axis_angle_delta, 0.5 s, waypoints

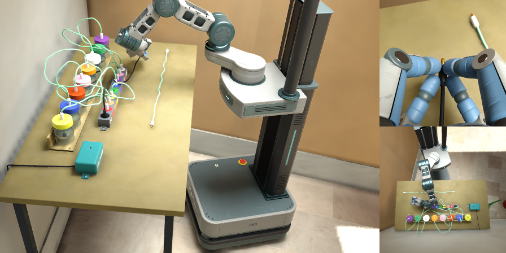R 454 -392 73, -40 -69 -60, -39 72 -57, 16, tips 0 -16 155, 14 0 154, 0 19 156, -18 0 156. Base. Camera 734 1453 1049, -23 -76 -61, -97 24 6

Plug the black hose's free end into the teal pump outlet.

position: 0.0 6.4 1.9; rotation: 0.25 -0.96 -0.09 32.1; gripper: 0.1; thumb: 0.0 0.0 0.0; index: -0.1 0.0 -0.1; middle: 0.0 -0.6 -0.3; ring: 0.6 0.0 -0.2
base: 0.0 0.0 0.0
